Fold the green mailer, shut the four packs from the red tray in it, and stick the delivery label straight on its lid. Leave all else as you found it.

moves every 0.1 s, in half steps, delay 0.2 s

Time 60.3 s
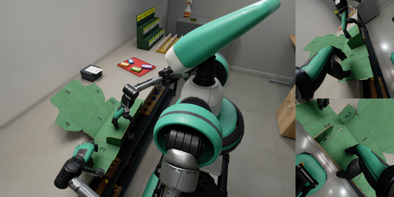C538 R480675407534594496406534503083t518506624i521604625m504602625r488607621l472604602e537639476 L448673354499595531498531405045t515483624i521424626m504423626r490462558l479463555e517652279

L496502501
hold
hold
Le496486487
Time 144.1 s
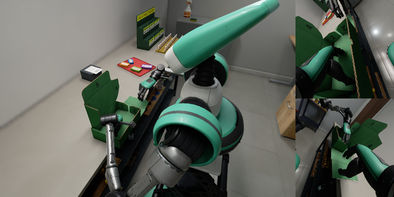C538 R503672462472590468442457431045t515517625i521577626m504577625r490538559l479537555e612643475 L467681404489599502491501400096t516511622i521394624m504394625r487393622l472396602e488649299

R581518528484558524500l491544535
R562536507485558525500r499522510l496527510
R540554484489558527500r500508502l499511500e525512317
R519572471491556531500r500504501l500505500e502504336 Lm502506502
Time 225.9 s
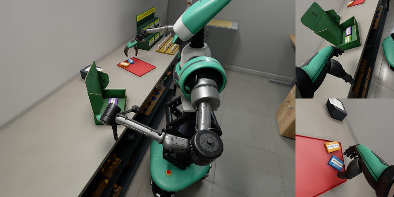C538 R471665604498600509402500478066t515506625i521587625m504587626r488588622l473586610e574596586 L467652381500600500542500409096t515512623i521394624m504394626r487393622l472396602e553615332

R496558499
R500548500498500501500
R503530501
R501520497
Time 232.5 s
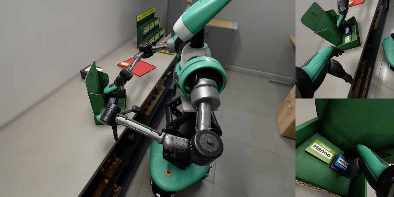C538 R452675455500600501400500496042t515516624i521572625m504572626r487571622l472590609e504623538 L467652381500600500542500409096t515512623i521394624m504394626r487393622l472396602e553615332

hold
R502502499t500506500i500497500
R500500500t500502500i500499500m500499500r500499500
Rt500499500i500501500m500501500r500501500
R500498500t500499500m500502500r500502500l500501499
R502494499t500498500i500502500m500503500r500503500l500502499
R502486499t500498500i500503500m500503500r500503500l500504499
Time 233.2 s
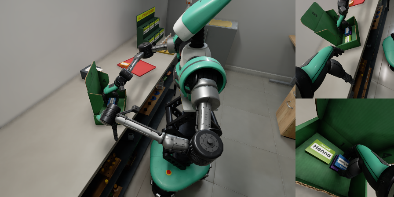C538 R452675455500600501400500497044t515514624i521573626m504573626r487572622l472590609e504623538 L467652381500600500542500409096t515512623i521394624m504394626r487393622l472396602e553615332

R506460498t500495500i500507500m500507500r500507500l500507498
R513432495t500490500i500513500m500513500r500513500l500507497e490470501
R535412496t500486500i500516500m500517500r500515500l500508496e491464503
R558408501t500484500i500517500m500518500r500517500e495466510
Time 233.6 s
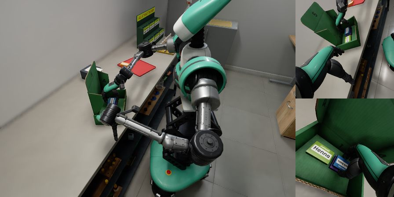C538 R453667454500600501400500496057t515509625i521581626m504581626r487580622l473594607e503620538 L467652381500600500542500409096t515512623i521394624m504394626r487393622l472396602e553615332

R581422514t500490500r500513500e504476522
R592444533502496499500t500497499m500506499l499506497e514482544
R575470575499480498500t500501500l499506497e545486592
R545486615499462498500i500501500l499506497e586482639
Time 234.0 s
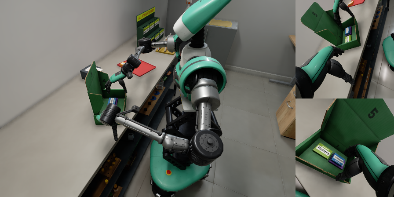C538 R468651457499600501400499495088t515494625i521597626m504598626r487598622l473599605e504615543 L467652381500600500542500409096t515512623i521394624m504394626r487393622l472396602e553615332

R519498642499452496500l500503499
R504500649499454498500l500499500
R493502649l500498501
R486504647502496499500l500497502
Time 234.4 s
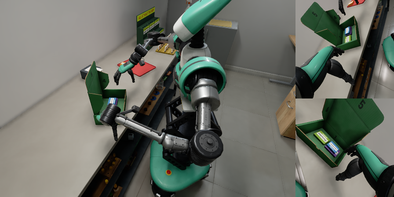C538 R473650483500600500406500467088t515495625i521598626m504599625r487598622l472603603e527611572 L467652381500600500542500409096t515512623i521394624m504394626r487393622l472396602e553615332

R481506645504518499500l500496502
R479506645506532498500l500497502
R478508646506538500500
R479508645506538500500
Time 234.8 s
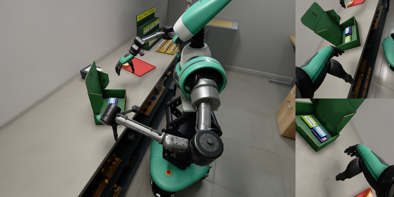C538 R470651513500600502403501474088t515495625i521598626m504599625r487598622l472599605e550604584 L467652381500600500542500409096t515512623i521394624m504394626r487393622l472396602e553615332

R479508645504540501500
R479508643504540501500
R479508643506538500500
R477506644506538500500
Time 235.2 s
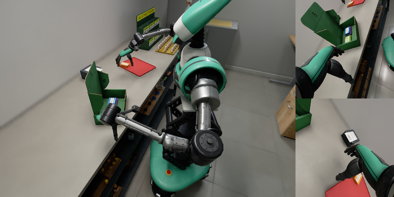C538 R465653544501600505400501502088t515495625i521598626m504599625r487598622l472599605e562600586 L467652381500600500542500409096t515512623i521394624m504394626r487393622l472396602e553615332

R477508644506540500500
R478510641506538500500
R482520621504532501500
R487532594504526501500
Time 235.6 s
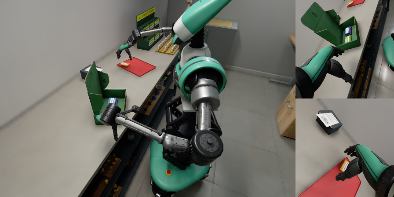C538 R460655573504600508404501529088t515495625i521598626m504599625r487598622l472599605e565599586 L467652381500600500542500409096t515512623i521394624m504394626r487393622l472396602e553615332

R492542554504516501500
R495544521
R499530503
hold
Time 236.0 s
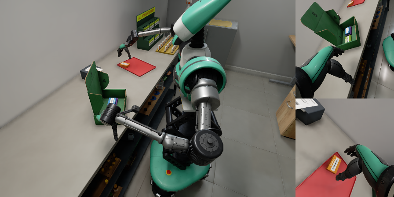C538 R458663587505599509409501541088t515495625i521598626m504599625r487598622l472599605e562601586 L467652381500600500542500409096t515512623i521394624m504394626r487393622l472396602e553615332

hold
hold
R497514497
R494532496
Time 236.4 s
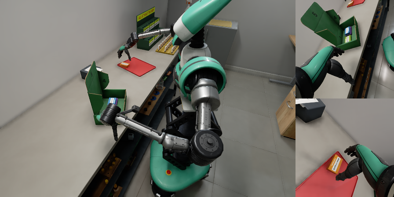C538 R458664587505599510409500541088t515495625i521598626m504599625r487598622l472599605e562601586 L467652381500600500542500409096t515512623i521394624m504394626r487393622l472396602e553615332

R494550496
R497558499
R500548500
R502530499
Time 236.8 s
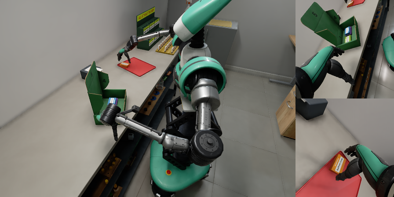C538 R457673586505599509409501541088t515495625i521598626m504599625r487598622l472599605e560603586 L467652381500600500542500409096t515512623i521394624m504394626r487393622l472396602e553615332

R500520500
R500518500
R500510500
hold
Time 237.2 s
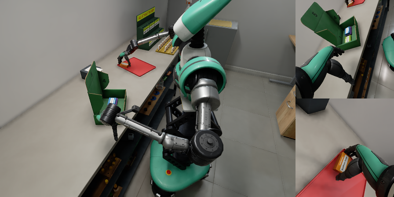C538 R457679586505599509409500541088t515495625i521598626m504599625r487598622l472599605e559605586 L467652381500600500542500409096t515512623i521394624m504394626r487393622l472396602e553615332

hold
R500500500498500501500t500502500i500498500m500497501r500499499l500498501
Rt500504500i500496500m500495501r500496499l500496502
R501500502496500501500m500495500r500496500
Rt500503500i500497500m500496500r500494500l500496502
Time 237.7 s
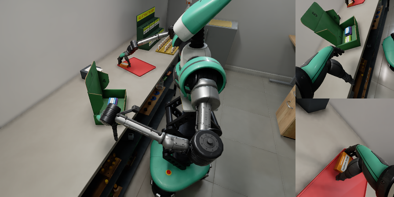C538 R457679586504600509409500541086t515496625i521597626m504597625r487597622l472598606e559605586 L467652381500600500542500409096t515512623i521394624m504394626r487393622l472396602e553615332

R501500502497500503500t500503500i500497500m500496500r500494500l500496502
R498500501t500503500i500497500m500495500r500495500l500496502
R498500501498500501500t500503500i500497500m500495500r500495500l501495501
Rt500503500i500497500m500495500r500495500l500495501
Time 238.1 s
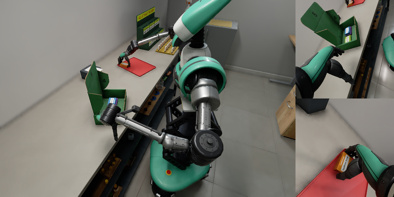C538 R457679586503600507409500541076t515501625i521593626m504591626r487590621l472592608e559605586 L467652381500600500542500409096t515512623i521394624m504394626r487393622l472396602e553615332

R500498500t500498500i500497500m500495500r500495500l500494500
Ri500497500m500501500r500501500l500495500
Ri500497500r500501500l500496500
R500496500t500499500i500497500l500495500
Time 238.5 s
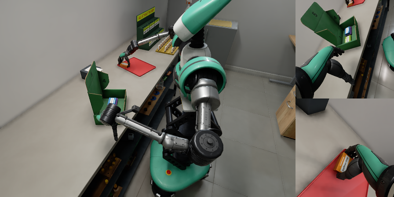C538 R457679586503600506409500541073t515500625i521589626m504587626r487586621l472585609e559605586 L467652381500600500542500409096t515512623i521394624m504394626r487393622l472396602e553615332

R500480500i500497500l500495500
R500458500i500497500l500495500
R502428499t500499500i500496500l500495500
R502406493l500495500
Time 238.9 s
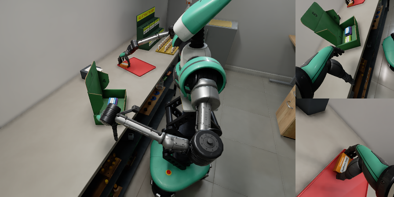C538 R457677586503600506409500541074t515499625i521586626m504589626r487587621l473579609e560604586 L467652381500600500542500409096t515512623i521394624m504394626r487393622l472396602e553615332

R506400464500492500500i500496500l500495500
R510412426497480499500t500499500i500496500l500495500
R517444388497470499500i500496500l500495500
R521474361496462499500i500495500l500495500
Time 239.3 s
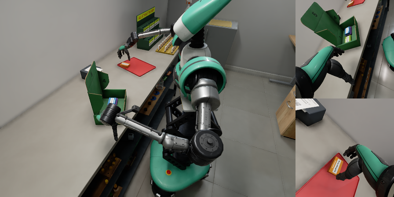C538 R458659582502600506407500537073t515498625i521581626m504589626r487587621l472573609e564599586 L467652381500600500542500409096t515512623i521394624m504394626r487393622l472396602e553615332

R525492349496460499500i500495500l500495500
R524494347496458499500i500494500l500495500
R524494345496458499500i500494500l500495500
R524494345495458498500i500494500l500495500
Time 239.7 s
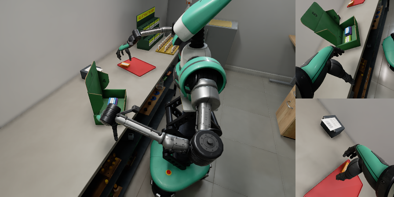C538 R463653554501600505401500512071t515497625i521576626m504589626r487587621l472566609e563600586 L467652381500600500542500409096t515512623i521394624m504394626r487393622l472396602e553615332

R524496347495460498500i500494500l500495500
R524494347496460499500i500493500l500495500e430530482
R522494348496460499500i500493500l500495500e422530479
R522492348496462499500i500493500l500495500
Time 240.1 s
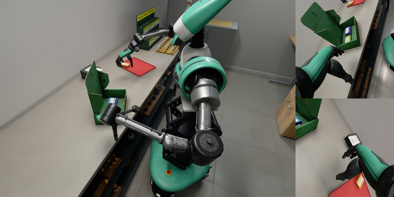C538 R468651522501600503402501483067t515497625i521568626m504589626r487587621l472560609e552606584 L467652381500600500542500409096t515512623i521394624m504394626r487393622l472396602e553615332

R517496352497474499500i500493500l500495500
R510498356500490500500i500493500
R502502363501510502500i500493500e378538408
R497504367503526501500i500493500
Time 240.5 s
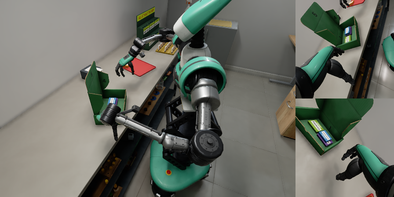C538 R472650491500600501408501461062t515497625i521559626m504589626r487587621l472554609e530614574 L467652381500600500542500409096t515512623i521394624m504394626r487393622l472396602e553615332

R494506369505534502500t500502501i500497499m500499500r500499500l500511500
R493506367505534502500t500508501i500496498m500497500l500515500
R490506370505532502500t500503500m500495500r500495500l501498500e422506347
R482506379503528503500m500495500r500495500l501494500
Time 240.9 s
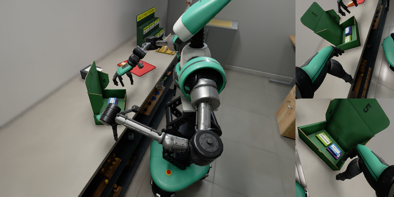C538 R472651464500600504402501478058t515498625i521552626m504589626r487587621l472558609e507620547 L467652381500600500542500409096t515512623i521394624m504394626r487393622l472396602e553615332

R466512404503520501500t500500499m500495500r500495500l501493499
R450518431501510502500t500502499m500495499r500495500l500496499
R436520453m500495499r500495500l500497500
R437518465t500505500m500495500r500495500
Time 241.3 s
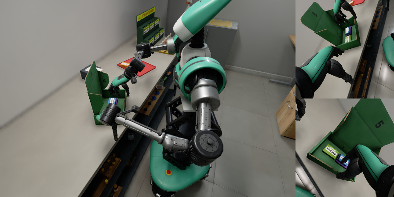C538 R466653441501600507400501496048t515501625i520546624m504583626r487582621l473556609e499620522 L467652381500600500542500409096t515512623i521394624m504394626r487393622l472396602e553615332

R459512481t500508500m500495500r500495500
Rt500508500m500496500r500495500
R498500501t500509500m500495500r500495500
Rt500509500m500495500r500495500
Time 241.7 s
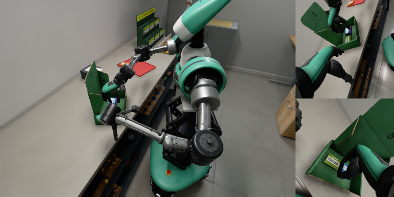C538 R456656435500600507400500497038t515508624i520546624m504576625r487575622l473553609e498620516 L467652381500600500542500409096t515512623i521394624m504394626r487393622l472396602e553615332

Rt500509500m500495500r500495500
Rt500509500m500495500r500495500
Rt500508500m500495500r500495500
Rt500507500m500495500r500495500
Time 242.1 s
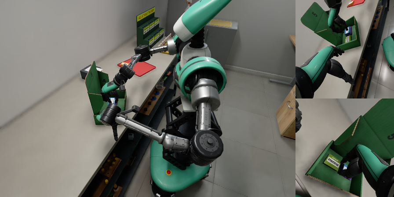C538 R456656435500600507400500497025t515519624i520546624m504570625r487569622l473553609e498620517 L467652381500600500542500409096t515512623i521394624m504394626r487393622l472396602e553615332

Rt500507500m500495500r500495500
Rt500507500m500495500r500495500
Rt500507500m500495500r500495500
Rt499506500m500495500r500495500
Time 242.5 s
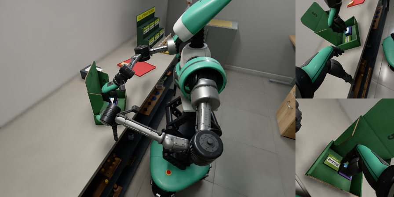C538 R456656435500600507400500497013t515527624i520546624m504564625r487563622l473553609e498620517 L467652381500600500542500409096t515512623i521394624m504394626r487393622l472396602e553615332

Rt499506500m500495500r500495500
Rt500506500m500495500r500495500
R515494507t500498500i501516501m500503500r500505500l500508500
R543484521t500491499i501521501m500510500r500508499l500513500e500496525
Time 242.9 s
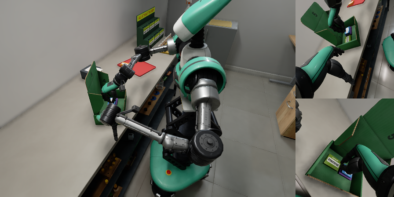C538 R456656435500600507400500496003t515534625i520546624m504558625r487557622l473553609e498620517 L467652381500600500542500409096t515512623i521394624m504394626r487393622l472396602e553615332

R569474539t500485500i500522500m500512500r500514500l500520500e503496545
R580470559499496498500t500483500i500519500m500516500r500515500l500520500
R570472583499486498500t500482500i500519500m500517500r500518501l500516500
R542484612497476497500t500482500i500518500m500519500r500520500l501516500
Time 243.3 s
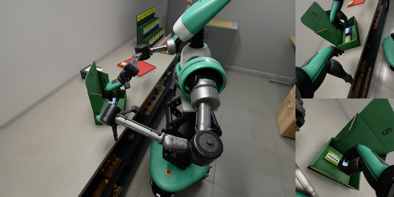C538 R466653440499600507400499496028t515525624i521568625m504567625r487566621l472569610e499619525 L467652381500600500542500409096t515512623i521394624m504394626r487393622l472396602e553615332

R516494634495468498500m500514500r500514500e568494661
R504498643495464498500r500509500e594484668
R502498642497464497500r500503500l500504499e614476655
R499496640497466497500e630466634
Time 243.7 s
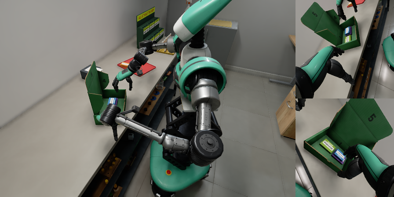C538 R473650464499600503402500478068t515505625i521588626m504588625r487588622l473588609e512619556 L467652381500600500542501409096t515512623i521394624m504394626r487393622l472396602e553615332

R498496639497476499500l499503499e635458611
R496496639497490499500e630454585
R492496639497504499500e620450562
R490494639499514498500
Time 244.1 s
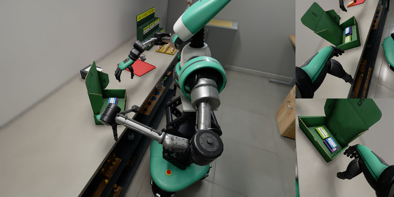C538 R473650492500600501409500459070t515504625i521589626m504589625r487590622l473591608e539611579 L467652381500600500542500409096t515512623i521394624m504394626r487393622l472396602e553615332

R490496639500518500500
R492496639502520499500
R490494639502520499500
R491494637500520500500
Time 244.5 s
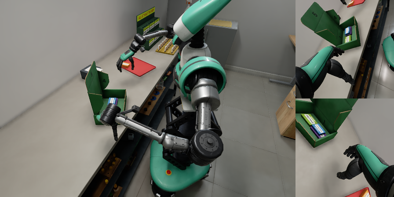C538 R471649521500600499406500467070t515504625i521589626m504590625r487590622l472591608e560601586 L467652381500600500542500409096t515512623i521394624m504394626r487393622l472396602e553615332

R489494637500518500500
R489494637502518499500
R491496637502520499500
R491496637500520500500
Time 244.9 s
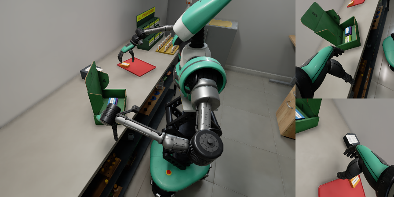C538 R468648549500600499402500480070t515504625i521589626m504590625r487590622l472591608e572594586 L467652381500600500542500409096t515512623i521394624m504394626r487393622l472396602e553615332

R492496632500518500500
R492498622500516500500
R495508593503514501500
R497524552
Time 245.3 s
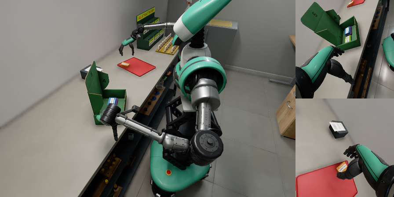C538 R466647577500600499400500493070t515504625i521589626m504590625r487590622l472591608e574593586 L467652381500600500542500409096t515512623i521394624m504394626r487393622l472396602e553615332

R498530520502504499500
hold
R499504498500500500500
hold
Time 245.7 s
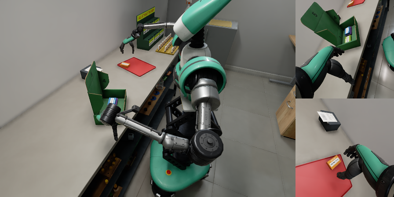C538 R466652587500600500400500499070t515504625i521589626m504590625r487590622l472591608e574593586 L467652381500600500542500409096t515512623i521394624m504394626r487393622l472396602e553615332

hold
R489524498504520499500t500494500i500506500m500506500r500506500l500505498
R476548494506540498500t500491500i500509500m500509500r500509500l500507497
R471562489508550499500i500508500
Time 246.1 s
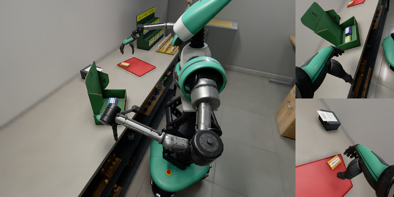C538 R465653587501600501400501503073t515503625i521590626m504591625r487591622l472592608e573594586 L467652381500600500542500409096t515512623i521394624m504394626r487393622l472396602e553615332

R469560490508550499500
R476558492506538500500
R483556495504526501500l500501500
R493552498504514501500
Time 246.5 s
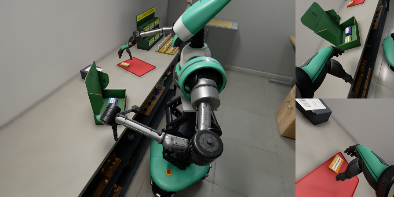C538 R459666585503600505406501535088t515495625i521598626m504598625r487598622l472598605e564600586 L467652381500600500542500409096t515512623i521394624m504394626r487393622l472396602e553615332

R497548499
R500536500
R500524500
R502520499
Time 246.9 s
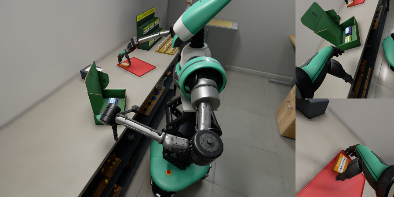C538 R458676585503600506409500541088t515495625i521598626m504598625r487598622l473598606e561604586 L467652381500600500542500409096t515512623i521394624m504394626r487393622l472396602e553615332

R502518499
R500510500
hold
hold
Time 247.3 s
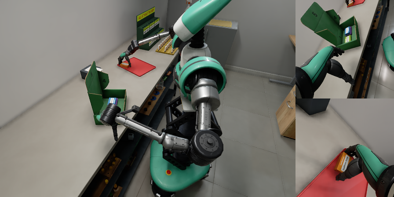C538 R458679585503600506409500541088t515495625i521598626m504598625r487598622l473598606e560605586 L467652381500600500542500409096t515512623i521394624m504394626r487393622l472396602e553615332

hold
R500500500t500504500i500496500m500495500r500496500l500495502
R500500500498500501500
R499500503t500504500i500496500m500495500r500496500l500495502
R499500503498500501500t500504500i500496500m500495500r500496500l500494501
Rt500504500i500496500m500495500r500496500
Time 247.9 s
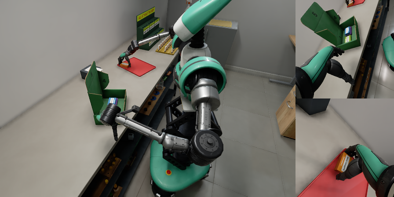C538 R458679585503600506409500541081t515499625i521594626m504594625r487595622l473591609e560605586 L467652381500600500542500409096t515512623i521394624m504394626r487393622l472396602e553615332

R500500500i500496500m500495500r500496500l499497500
Rt500503500i500496500m500495500r500495500l499501499
Rt500499500i500496500m500499500l499503498
Ri500496500m500501500r500495500l499504498
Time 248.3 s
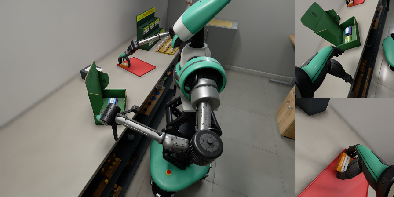C538 R458679585503600505409500541072t515502625i521590626m504589625r487590622l473582611e560605586 L467652381500600500542500409096t515512623i521394624m504394626r487393622l472396602e553615332

Rt500501500i500501500m500499500r500495500l499503498
Rt500508500i500499500m500498500r500497500l499503498
Rt500512501i500497500m500496500r500499500l499503498
Rl499504498
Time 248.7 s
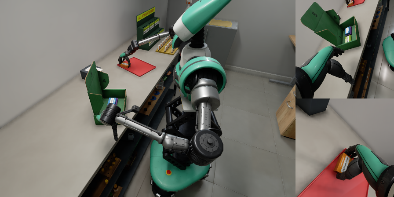C538 R458679585503600505409500541073t515501624i521588626m504588625r487586622l473582611e560605586 L467652381500600500542500409096t515512623i521394624m504394626r487393622l472396602e553615332

Rt500511500i500495500l499503498
R500498500m500496500l499503498
R500494500l499503498
R500486500t499510500l499503498
R500474500
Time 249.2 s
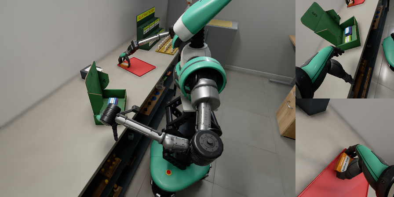C538 R458679585503600505409500541070t516503624i521588626m504587626r487587622l474582611e560605586 L467652381500600500542500409096t515512623i521394624m504394626r487393622l472396602e553615332

R500464500
R500458500
R502458499
R502472499498500501500
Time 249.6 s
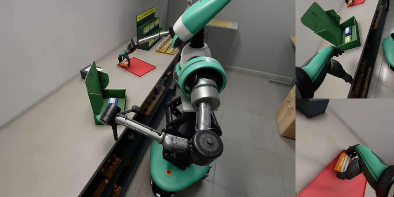C538 R458674585503600505409500541070t516503624i521588626m504587626r487587622l474581611e562603586 L467652381500600500542500409096t515512623i521394624m504394626r487393622l472396602e553615332

hold
hold
hold
R500468489500498500500
